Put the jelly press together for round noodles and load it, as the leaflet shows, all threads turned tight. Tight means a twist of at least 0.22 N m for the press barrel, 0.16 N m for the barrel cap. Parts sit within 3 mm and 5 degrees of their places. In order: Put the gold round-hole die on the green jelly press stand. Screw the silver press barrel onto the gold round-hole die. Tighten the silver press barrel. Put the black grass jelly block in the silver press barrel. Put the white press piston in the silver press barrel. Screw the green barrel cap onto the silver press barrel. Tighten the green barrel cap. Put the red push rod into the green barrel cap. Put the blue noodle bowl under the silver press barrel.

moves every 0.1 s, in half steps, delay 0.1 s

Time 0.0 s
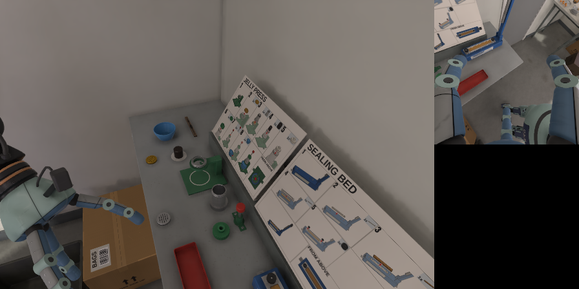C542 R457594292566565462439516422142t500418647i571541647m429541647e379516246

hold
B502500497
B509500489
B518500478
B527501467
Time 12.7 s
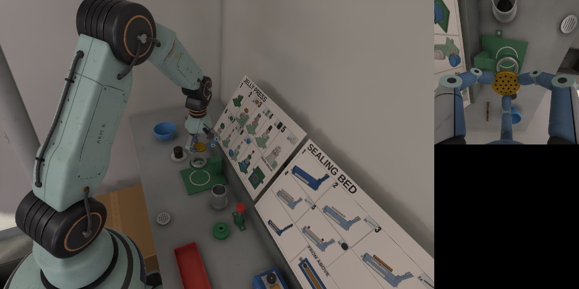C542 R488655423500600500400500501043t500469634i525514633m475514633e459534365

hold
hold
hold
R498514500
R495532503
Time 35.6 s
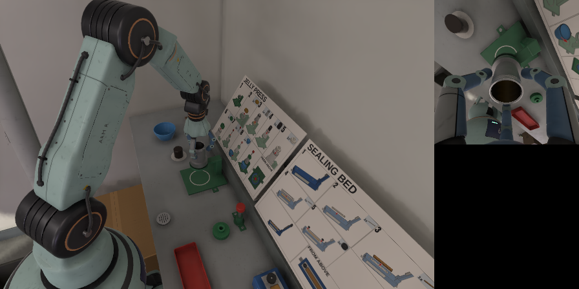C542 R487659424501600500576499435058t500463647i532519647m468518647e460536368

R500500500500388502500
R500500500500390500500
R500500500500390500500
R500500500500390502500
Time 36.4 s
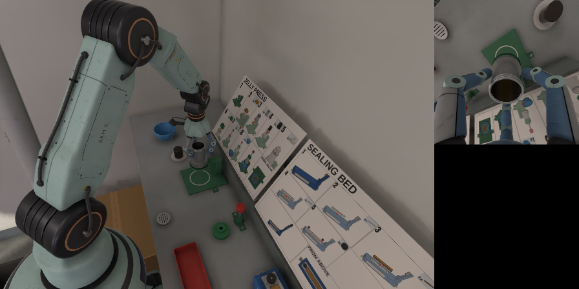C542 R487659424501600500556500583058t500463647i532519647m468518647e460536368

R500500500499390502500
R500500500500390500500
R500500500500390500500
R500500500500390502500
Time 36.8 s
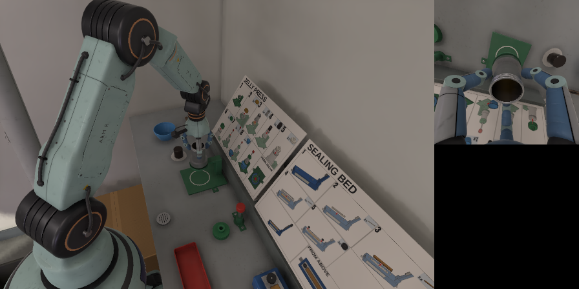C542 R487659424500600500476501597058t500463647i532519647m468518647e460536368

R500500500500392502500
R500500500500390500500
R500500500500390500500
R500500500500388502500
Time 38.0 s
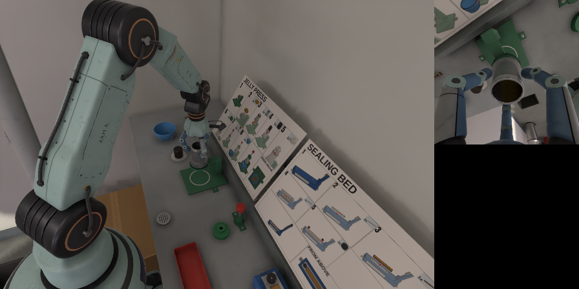C542 R487659424500600499441500419058t500463647i532519647m468518647e460536368

hold
Rt500505500i495497500m505497500
R500500500500504500500
Rt500501500i499499500m501499500
R500500500500512500500t500505498i493495497m507496497
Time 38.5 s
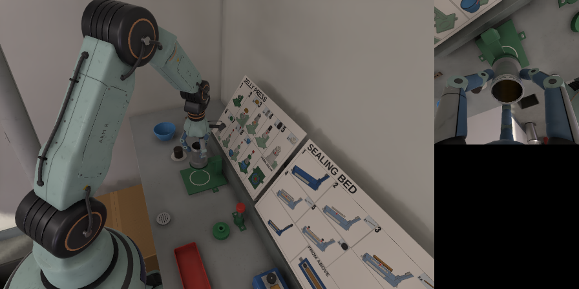C542 R487659424500600499440500420051t500467647i529517647m471517647e460536368

R500500500500546500500t500509497i488493495m512493495
R500500500500582500500t500511497i486492495m514492495
R500500500500602498500t500512496i483492494m515490494
R500500500500608498500m516490494
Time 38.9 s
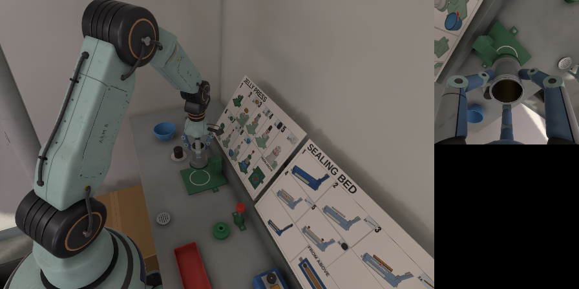C542 R487659424500600499412500453048t500469646i528515646m473517646e460536368

R500498500500610500500m515490494
R500498500500612500500t500511497i484493495m514490495
R500500500500612498500t500510497m513491495
R500500500500610498500
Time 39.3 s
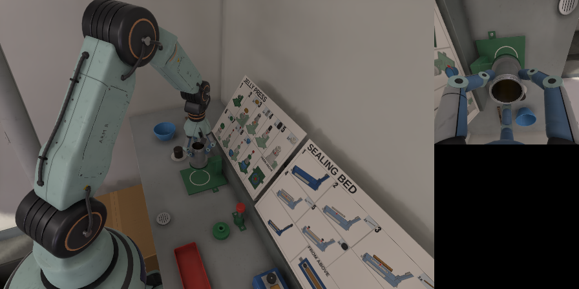C542 R487659424500600500406500534047t500469646i528515646m473516646e460536368

R500500502500610498500i486494495
R502500501500608498500t500509498m512492496
R502498500500612500500t500509497i487495496
R500500500500612500500m511492496
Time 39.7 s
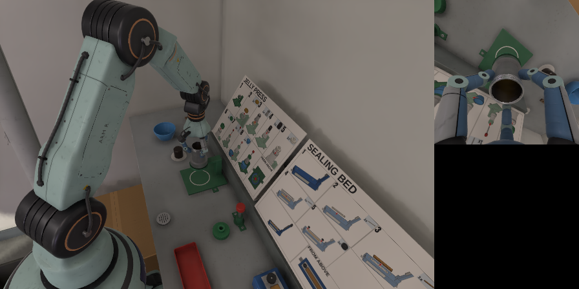C542 R487660424500600499462501592048t500468646i528515646m473516646e460536368

R500500500500612498500t500508497i488495496
R502500500500610498500m510493496
R502500500500610498500
R500500500500612500500t500509497i487495496m511493496
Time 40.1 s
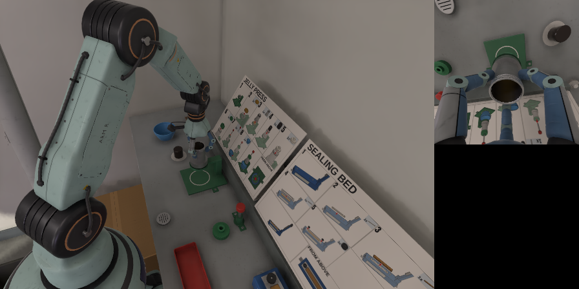C542 R487660424500600500544500590048t500468646i528515646m473516646e460536368

R500500500500610500500t500510497i486495496m512492496
R502500500500612498500
R500500500500612498500
R500500500500612498500
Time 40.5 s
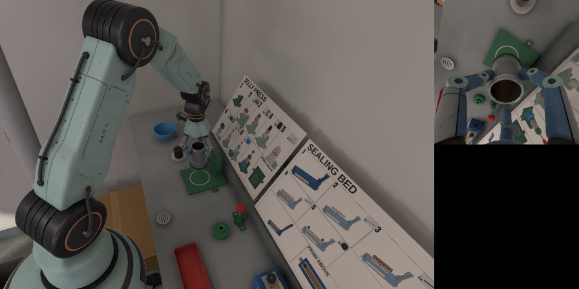C542 R487660424500600500596500528048t500468646i527515646m472516646e460537368

R500500500500612500500
R500500500500612500500
R500500500500610498500t500509497i488495496m512493496
R500500500500610498500
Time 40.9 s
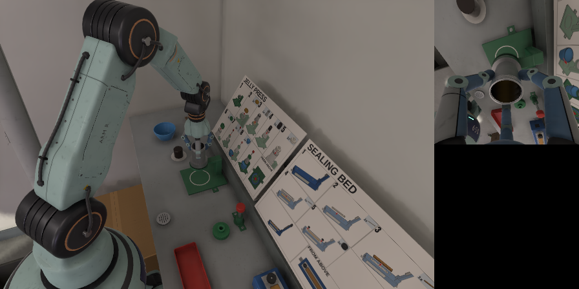C542 R487660424500600500584500446048t500468646i527516646m472516646e460537368

R500500500500610500500
R500500500500612500500
R500500500500612498500
R500500500500604498500
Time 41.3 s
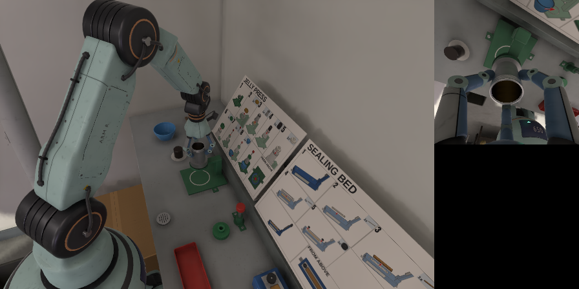C542 R487660424500600500517500401048t500468646i527516646m472516646e460537368

R500500500500566500500
hold
hold
hold
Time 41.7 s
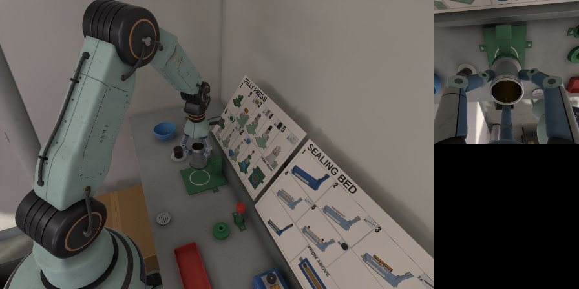C542 R487660424500600500478500403048t500468646i527516646m472516646e460537368

R500498500500498500500t500504499i494497498m506496498
R500498500500496500500t500499500i499500500m501500500
R500500500500496500500t500498500i502501500m498501500
R500500500500488500500t500496500i503502500m497502500
R500500500500450500500
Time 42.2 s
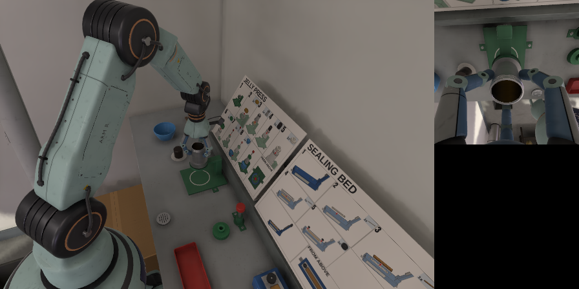C542 R487660424500600500480500402051t500467646i528517646m471517647e460537368

R500500500500408500500t500499500i502501500
R500500502500390500500t500499500i502501500m499501500
R499500502500384502500
R498500500500386502500t500499500
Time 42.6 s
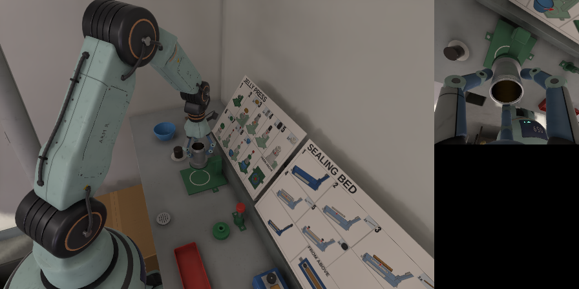C542 R487660424501600500537499407056t500464646i531518646m468518647e460537368

R500500500500386502500
R500500500500386500500
R502500500500394500500
R500500500500432502500
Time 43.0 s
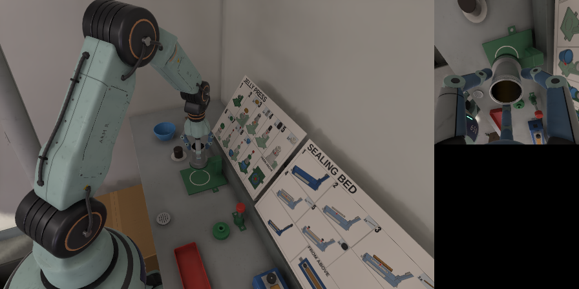C542 R487660425500600500595499468058t500463646i532519646m468518647e460537368

R500500500
R500500500500498500500
hold
Rt500504500i496498500m504498500
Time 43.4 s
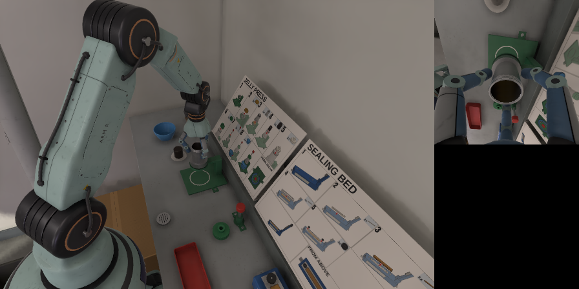C542 R487660425500600500600500497058t500463646i532519646m468518647e460537368

hold
R500500500500504500500i496498500m504498500
Rt500504500i496498500m500499500
R500500500500508500500t500505499i494496498m507495498
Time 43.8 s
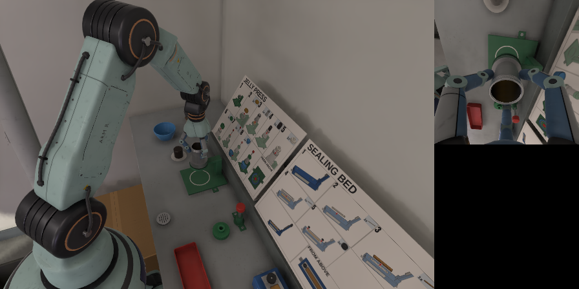C542 R487660424500600500600500496051t500466646i528517646m471517647e460537368

R500500500500530500500t500515495i481489492m521488491
R500500500500554500500t500524490i471483484m531482483
R500500500500566498500m529482484
R500500500500572498500t500521492i473486487m527483487
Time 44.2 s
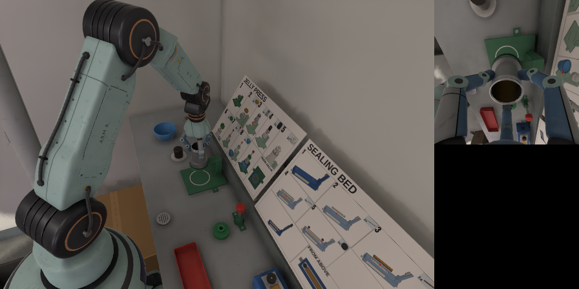C542 R487660424500600500595500468046t500469646i527515646m473516646e460537368

R500498500500574500500t500520493i474487488m525484488
R500498500500574500500t500519493i475487488
R500500500500568498500t500518493i476488489m524485488
R500500500500564498500m523485489
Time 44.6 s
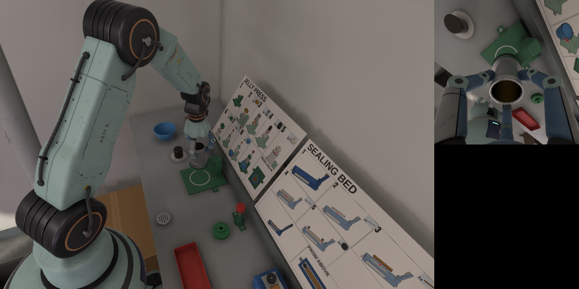C542 R487660424500600500564500423046t500469646i527515646m473516646e460537368

R500498500500554500500t500517493i477488489
R500498500500540500500t500517494i477489490
R500500502500522500500
Ri475491490m521483490
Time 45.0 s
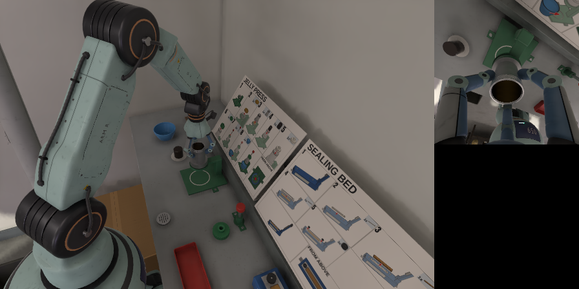C542 R487660424500600500533500406046t500469646i528514646m474518646e460537368

hold
hold
R500498500500506500500t500516494i476492490m519482490
R500498500500512500500i476493490
R500500500500512500500
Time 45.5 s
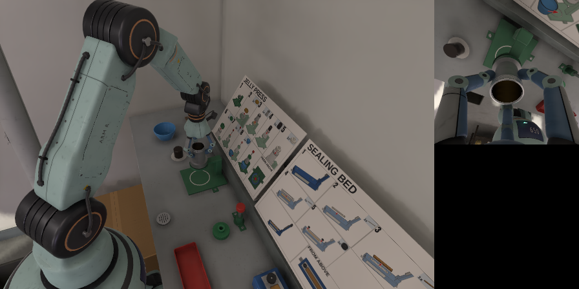C542 R487660424500600500531500405047t500469646i528514646m474518646e460537368

R500500500500510500500m519482490
hold
hold
R500498500t500512496i482493493m515488493
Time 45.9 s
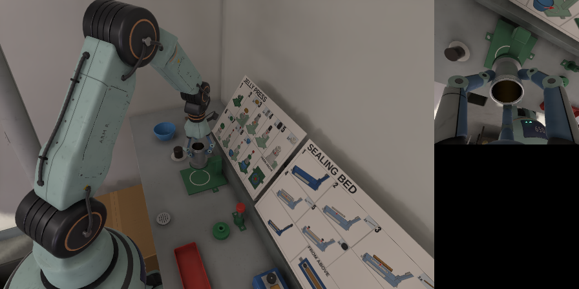C542 R487660424500600500525500403047t500469646i528514646m474518646e460537368

R500496500t500504499i493498498m505495498
Rt500499500i501501500m499500500
R500494500t500497500i502502500m497501500
R500482500t500495500i504503500m496502500
R500470500500502500500t500493500i506504500m494502500
R499454502i504504500
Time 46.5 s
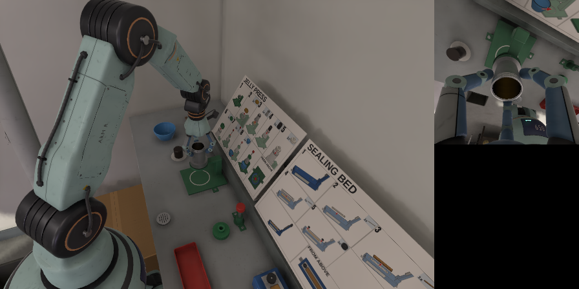C542 R487657424500600500524500403055t500464646i531516646m470520646e460536367

R495446505502500500500
R485454516513494495500m498500500
R474474529526486487500
R465492540539478482500
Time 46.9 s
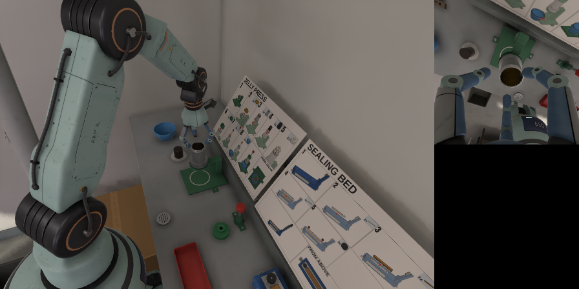C542 R485647427503600507527506404064t500460646i534520646m466520646e456531362

R460506547547474480500
R455516557547468480500
R450524564538464480500
R447538569525460483500
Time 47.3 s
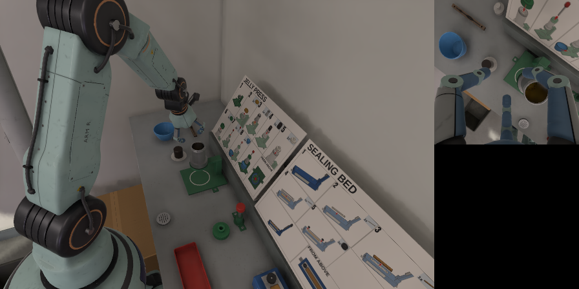C542 R476649440513591539549529418064t500460646i534520646m465520646e451527358

R449548569507458488500
R459558560485462491500
R467566550468464496500
R476564535455468501500
